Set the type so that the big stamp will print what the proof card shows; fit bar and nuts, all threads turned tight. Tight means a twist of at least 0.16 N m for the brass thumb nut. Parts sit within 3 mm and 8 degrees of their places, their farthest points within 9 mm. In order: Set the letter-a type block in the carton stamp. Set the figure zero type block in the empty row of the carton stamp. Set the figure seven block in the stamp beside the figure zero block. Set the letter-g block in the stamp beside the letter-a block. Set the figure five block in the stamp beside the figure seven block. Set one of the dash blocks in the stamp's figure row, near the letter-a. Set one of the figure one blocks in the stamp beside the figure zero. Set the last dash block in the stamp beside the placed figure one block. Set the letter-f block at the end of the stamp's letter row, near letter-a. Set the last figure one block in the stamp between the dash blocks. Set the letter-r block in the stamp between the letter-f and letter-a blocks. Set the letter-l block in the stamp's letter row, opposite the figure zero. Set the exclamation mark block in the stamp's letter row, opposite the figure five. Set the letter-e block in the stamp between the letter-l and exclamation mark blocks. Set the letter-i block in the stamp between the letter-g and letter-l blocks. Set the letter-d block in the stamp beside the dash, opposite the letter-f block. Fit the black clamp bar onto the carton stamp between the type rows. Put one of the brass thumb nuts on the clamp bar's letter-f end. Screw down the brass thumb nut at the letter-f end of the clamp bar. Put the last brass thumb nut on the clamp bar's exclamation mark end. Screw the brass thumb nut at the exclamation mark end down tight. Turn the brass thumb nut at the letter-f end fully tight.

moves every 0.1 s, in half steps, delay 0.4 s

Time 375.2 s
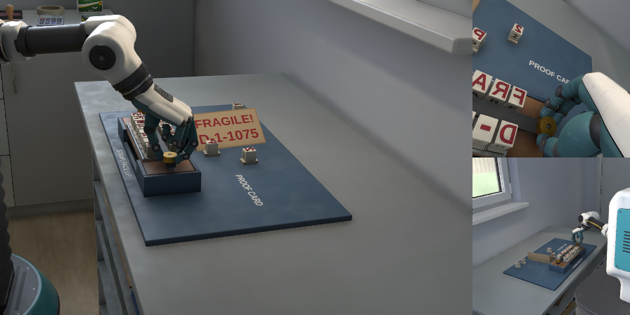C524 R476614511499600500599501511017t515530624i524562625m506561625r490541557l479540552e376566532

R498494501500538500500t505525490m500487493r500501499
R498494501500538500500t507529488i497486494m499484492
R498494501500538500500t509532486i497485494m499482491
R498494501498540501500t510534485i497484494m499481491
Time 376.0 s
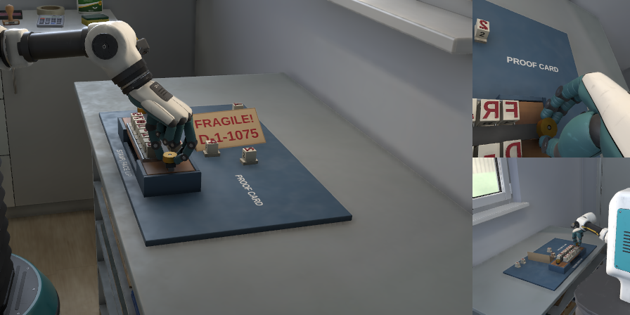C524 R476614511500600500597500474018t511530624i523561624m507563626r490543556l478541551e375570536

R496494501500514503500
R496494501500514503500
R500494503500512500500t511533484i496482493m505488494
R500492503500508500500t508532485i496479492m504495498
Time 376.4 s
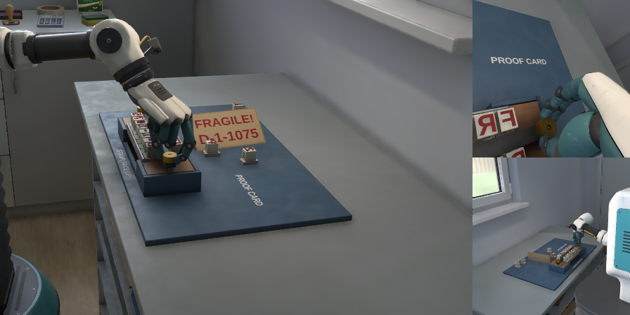C524 R476614511500600499590499457018t510530624i524560624m507564626r490543556l478541551e376572540

R501492504
Rt504531485i496477491m501495497
hold
hold
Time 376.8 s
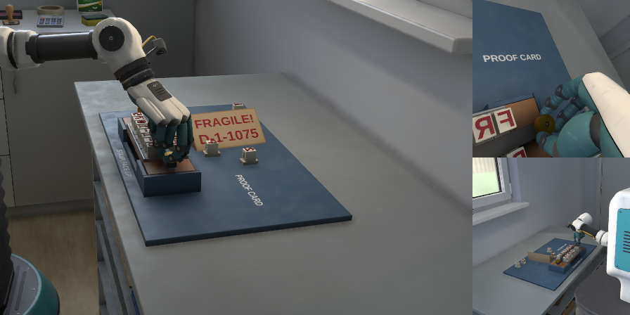C524 R476614510499600499587500450012t518532623i524564625m503553622r490543556l478541551e376572541

R500496503500500500500
Rt502531485m501495498
R500496503
hold
Rt501520493i497485496m500497499
Rt500503499i500497499m500500499
Rt500498500i500502500m500502500
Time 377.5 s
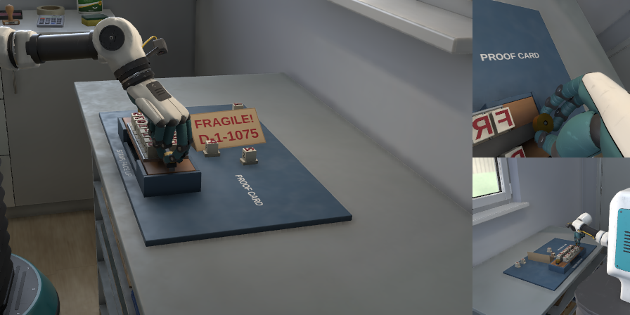C524 R475614510499600499586500449012t519532623i524565626m505554622r490543556l478541551e376572542

Rt500497500i500504500m500504500
Rt500494500i499508500m500511501r500499501l500499501
Rt498491500i499508499m500518502r500499502
Rt497492501i500503500m501518502r500500505l500499504
Rt497496501m501508502r500499504
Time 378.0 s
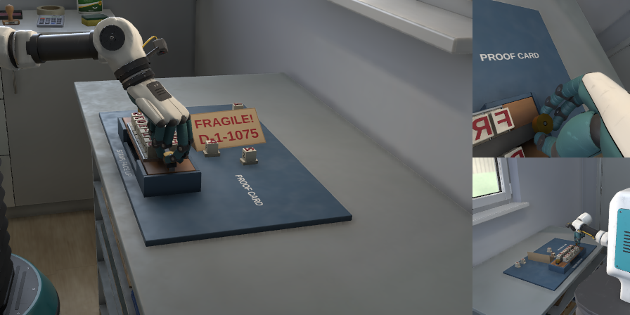C524 R475614510499600499586500449016t518529624i525566626m505555622r490543556l478541551e377572542

Rt498500500i500499500m501501501r500499507l501499506
R496496501
Rt500501500r500499504l501499504
Rr500500502l500500502
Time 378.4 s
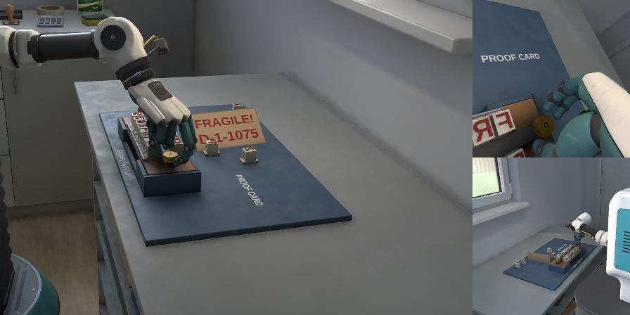C524 R476614510499600499586501449038t516520624i524573625m505574625r490542559l478540553e377572542

Rr500500501
hold
R501494504502488499500
R503492508502474499500
R503492508500458497500
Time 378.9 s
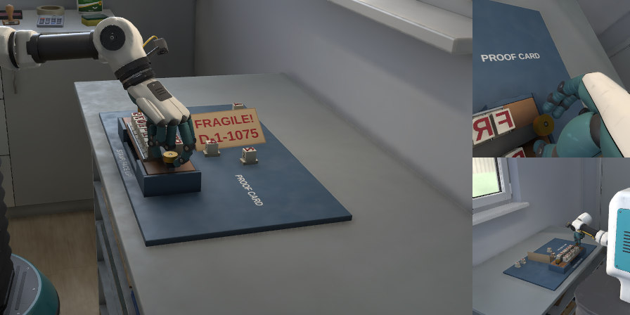C524 R476614510499600499586501449037t515521624i524573625m506573625r490540566l478539559e377572542

R501494507500448500500
R499496506500440500500
R501494504500440500500
R498494504502448499500
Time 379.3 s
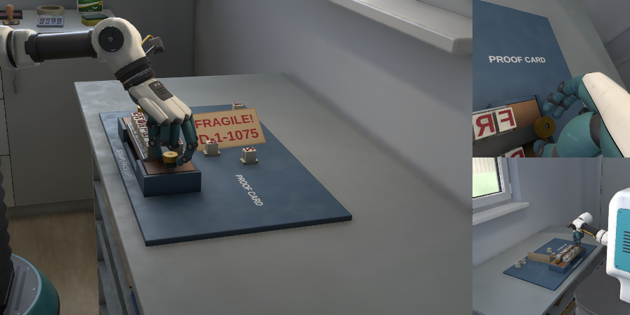C524 R476613511499600499593500463037t515521624i524573625m506573625r490541566l478539559e376571539

R498492504502460496500
R497496502502476496500
hold
hold
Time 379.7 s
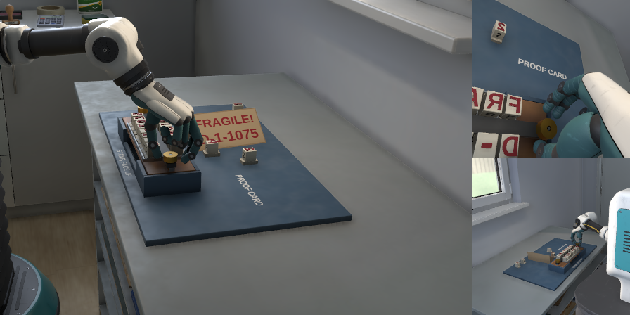C524 R477613512499600499600501497037t515521624i524573625m506573625r490541566l478539559e376569535

hold
R494496499500500503500
R493496498
R493496498
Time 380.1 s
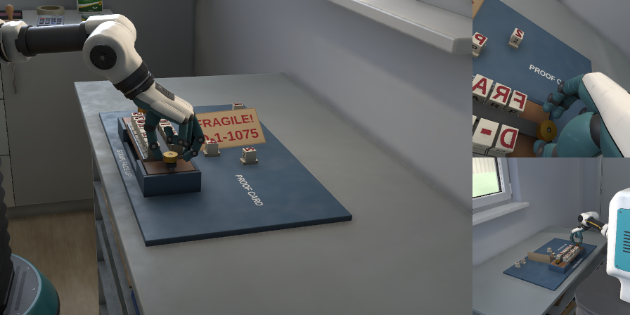C524 R477613512501600500599499512037t515521624i524573625m506573625r490541566l478539559e377566533

hold
hold
R497496502
hold
hold
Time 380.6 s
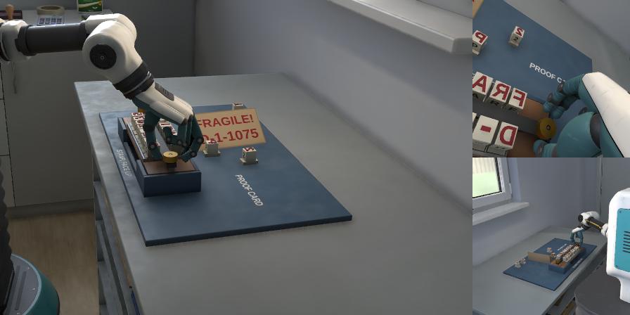C524 R476613511500600500599500512037t515521624i524573625m506573625r490541566l478539559e377566532

Rt500505500i500495500m500495500
hold
Rt500505500i500495500m500495500
Rt500504500i500495500m500495500
Rt500504500i500495500m500495500
Rt500504500i500495500m500495500
Rt500499500i500495500m500495500
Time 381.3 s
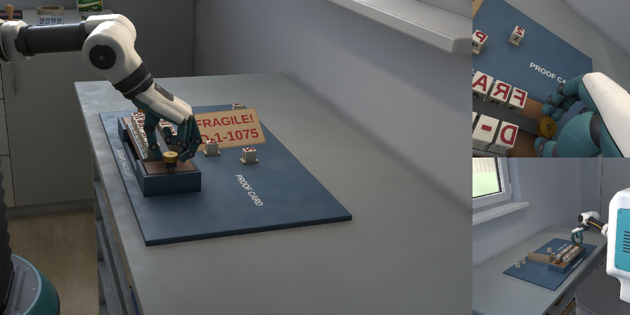C524 R476614511500600500599500512028t515525624i524568625m506568625r490541566l478539559e377566532

Ri500497500m500500499
Rt501515496i499494498m500493497r500500499l501500499
Rt503530489i498489495m499488494r500500497l501500497
Rt504539483i497483493m499483492
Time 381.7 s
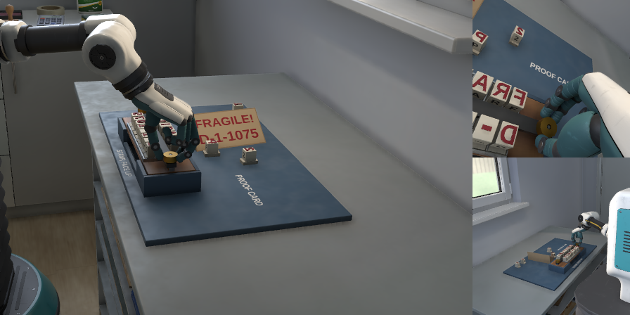C524 R476613511500600500599500512021t515528625i524563626m506564626r490541566l478539559e376566532

Rt502530488i498487495m500486494r500500497l501500497
Rt501525491i498489496m500488495r500500497l501500498
Rl500500498
Rr500500497l500500498
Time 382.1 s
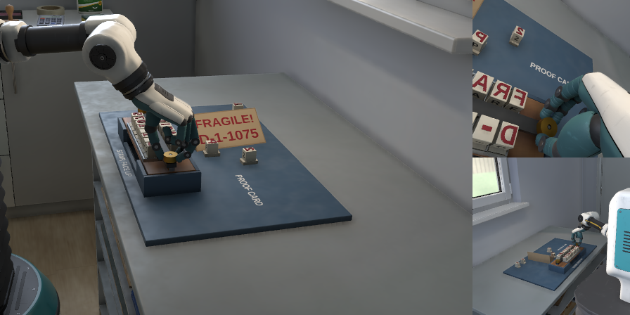C524 R476614512500600500599500512016t516531624i524561625m505563625r490540563l479539557e376566532

Rt502527489i497488495m500487494l500500498
R498494501500508500500t502525490i498489496r500501497l500501498
R498494501500522500500l500501498
R498494501500532500500
R498494501499536498500r499501498l500501499
